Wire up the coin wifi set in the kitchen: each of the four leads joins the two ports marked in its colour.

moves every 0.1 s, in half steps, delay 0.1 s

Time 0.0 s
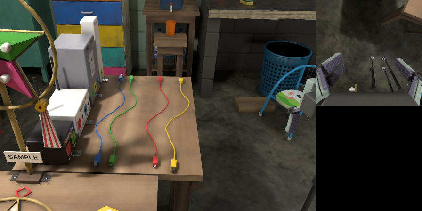C533 R573596360500600500475500597120e659558343

hold
B501498499
B505494496
B510488491
B516481487
B521475483
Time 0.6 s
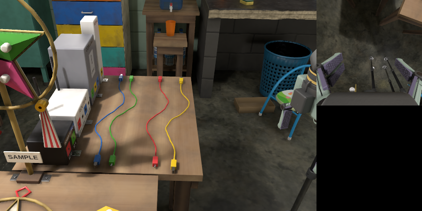C533 R568596365500600500477500597120e655559346

B525470479
B528466476
B531462474
B534458471
B535457470
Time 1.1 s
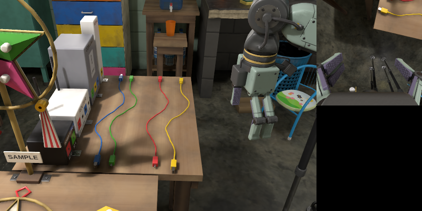C533 R545596390500600500485500599120e631558363

B536455469
B535456470
B534457471
B533459472
B531462473
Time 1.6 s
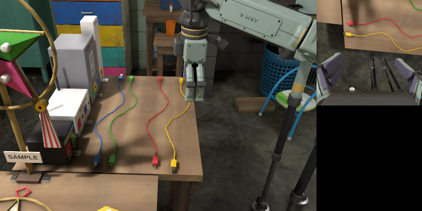C533 R517596427500600500496500600120e600558390

B527466476
B524470479
B520476483
B515482487
B510488491
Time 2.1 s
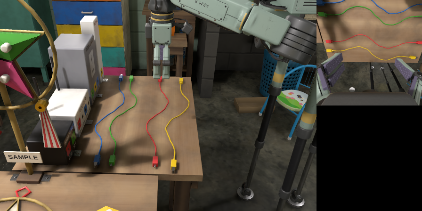C533 R499596455500600500504500600120e578558413

B505494496
hold
hold
hold
hold
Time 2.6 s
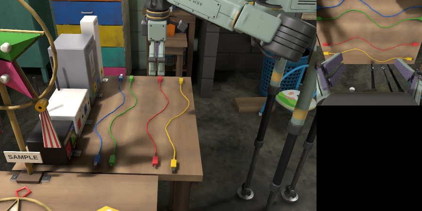C533 R497596458500600500505500600120e574558418

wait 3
R500502502502498500500
R499506506504496501500
R499510515509492502500e506502499
R499514521513490501500e510500498
R501518529517484502500e513506495
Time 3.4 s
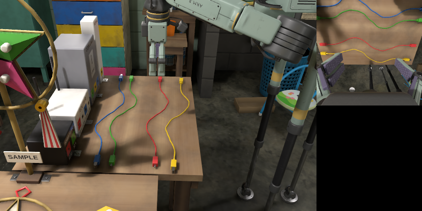C533 R497597460499600503502497600120e575559417

R500522535521480501500e515512492
R502524543527476500500e515510494
R502524549531472499500e521512493
R501522555534466498500e525512492
R501518562540460496500e525516492
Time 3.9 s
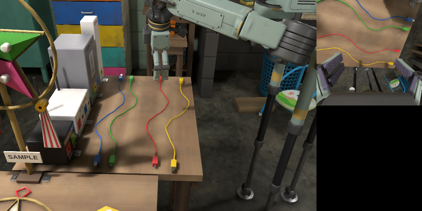C533 R497603470497597523483477596120e579561416

R500514568546454493500e531518490
R499508570551450488500e535520490
R496500569555446482500e535526490
R491492566561440479500e539526491
R488484561565434472500e543526492
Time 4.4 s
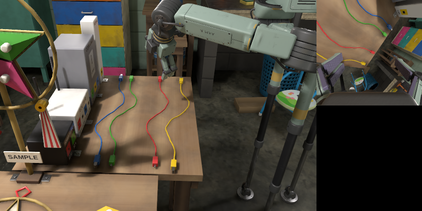C533 R497606487488581557445447564120e586565414

R482474554570432466500e544524493
R475468541574430459500e546530493
R470466522577428454500e548534494
R464466505582424447500e550534496
R459472485585424444500e553534497
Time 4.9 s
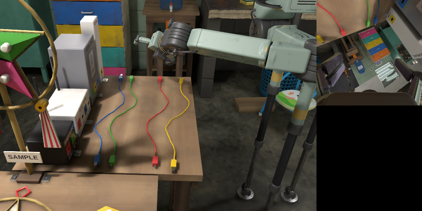C533 R492599499464544582411457484120e597572412

R456482463593422440500e550532502
R459496442594424438500e554534501
R465514424597422435500
R476534411599422435500
R487556396605420431500
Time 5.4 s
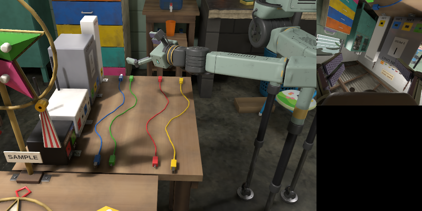C533 R482596489424512564446543428120e610579412

R499564387605420433500
R511560386604420436500e542492512
R520542396592430445500e531462511
R521522408583436453500e521442511
R522506423573442462500e513434511
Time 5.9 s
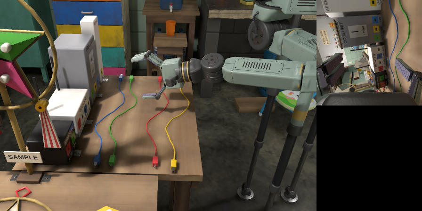C533 R482610461405527517526596493120e622580415

R527510434572440464500
R530504437570438466500
R530504437569432469500
R525500434565424472500
R520498439559422473500e467488492
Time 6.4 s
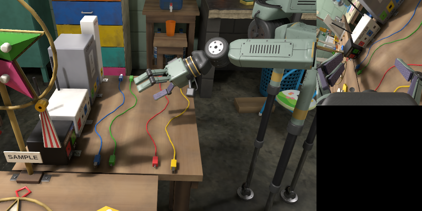C533 R489612443416554493535564568120e625567418

R517494451548430478500e462504487
R520492462542434479500e459512485
R524494472537440483500e462512489
R526492481535444481500e464512488
R530492489531448482500e467512490
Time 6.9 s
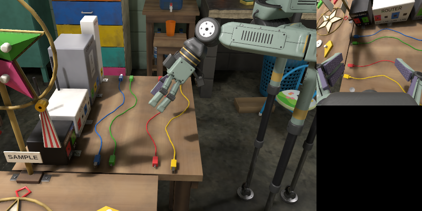C533 R495611431440576476490522597120e617567415

R532490496529452483500e467512492
R533490500525458484500e469512493
R532488505522462482500e469516491
R530488505519466483500e471514493
R529490507515472486500e474510496
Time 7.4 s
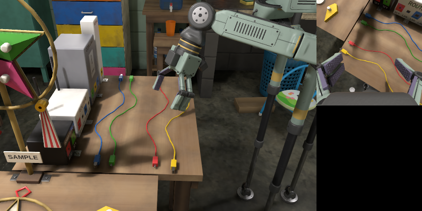C533 R504608430463590477452503588120e610571413

R526490506513476486500e481508496
R522490505512482489500e483506498
R518494506508486490500e489500498
R514494505506488492500e489502498
R509494504503492495500e489504498
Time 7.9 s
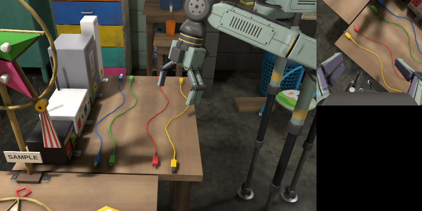C533 R510606431478596482435500576120e605573412

R504498501501496498500e498504499
hold
hold
hold
R479510491502492500460e495470503
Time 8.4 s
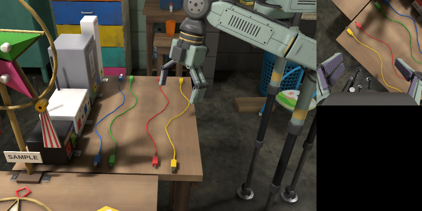C533 R512605431480596482432500574120e604573412

R458520479505482503460e476468504
R435528469505472505460e459484500
R423532461506466507460
R415536457504464509460
R413536457504464509460
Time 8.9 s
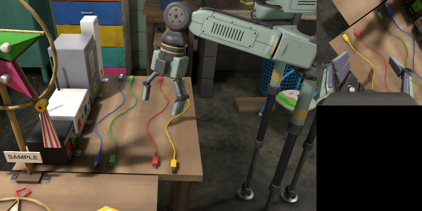C533 R497611425482597483418495558093e596569412

R413538457504464509460e429520503
R411538458504462509460e432516506
R414536459503464512460e432528508
R413536457501464512463e427538512
R414538459500464510500e428530516
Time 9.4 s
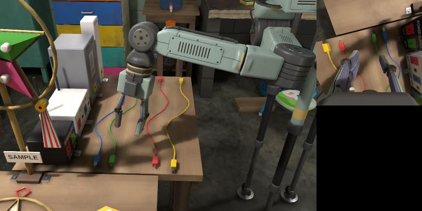C533 R475621414481596481405486528048e577575414

R416538459500464510500e429520521
R430532466500470510500
R451520475500478508500
R472508486
R491504496499496502500
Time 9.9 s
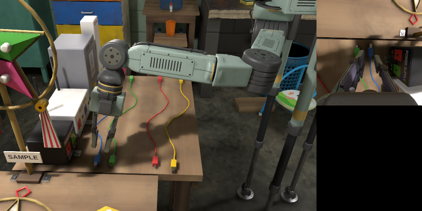C533 R458629405480595477402480503024e561581418

hold
hold
R492530500
R487558499
R488554501
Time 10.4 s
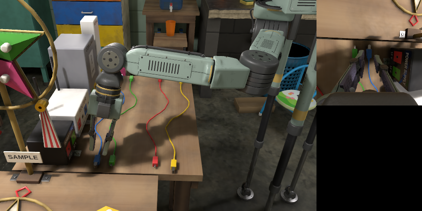C533 R457633405480595476402480502024e559582419

R494524499
hold
hold
R500506500
R500502500498500500476
hold
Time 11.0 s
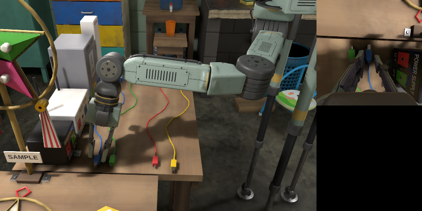C533 R455637405480595476402480503024e558586419

hold
hold
hold
hold
hold
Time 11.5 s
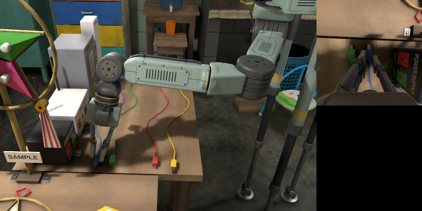C533 R455637405479595475402479503015e558586419

hold
hold
R500484500501506496500
R500464502502512489500e483472508
R508444508502520483500e482454511
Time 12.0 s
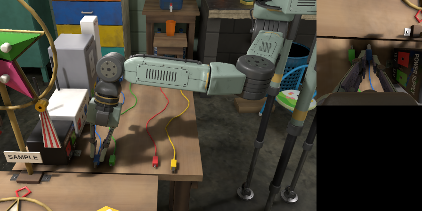C533 R456636405480595476402480504014e558585419

R518436516501528477500
R528434522501536469500
R533436527499540463500
R537448532495540462500
R542462537491542461500e481460517
